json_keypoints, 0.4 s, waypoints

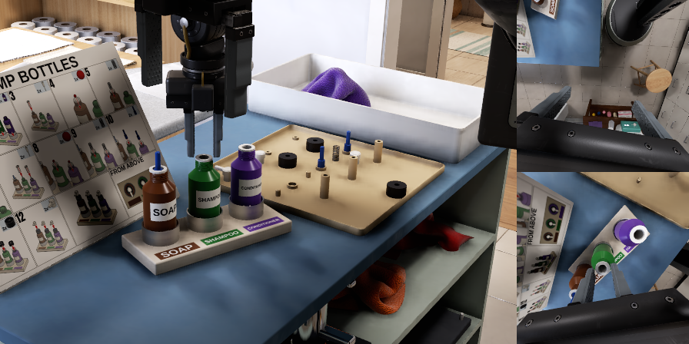R 556 -58 159, 0 0 -100, -93 -37 0, 29. L 389 359 405, 0 0 -100, -91 42 0, 110. Base. Camera 80 1046 650, 30 -86 -40, -94 -34 3
{"right": {"points": [556.5, -57.4, 278.9, 578.9, -48.8, 158.8, 533.4, -66.7, 159.0]}, "left": {"points": [388.4, 358.9, 524.6, 329.9, 386.5, 404.4, 447.8, 331.6, 404.8]}, "base": [0.0, 0.0, 0.000]}

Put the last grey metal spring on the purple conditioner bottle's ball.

{"right": {"points": [555.4, -60.2, 283.2, 578.1, -51.5, 163.2, 532.3, -69.5, 163.3]}, "left": {"points": [388.5, 358.8, 524.6, 330.0, 386.3, 404.4, 447.8, 331.4, 404.8]}}
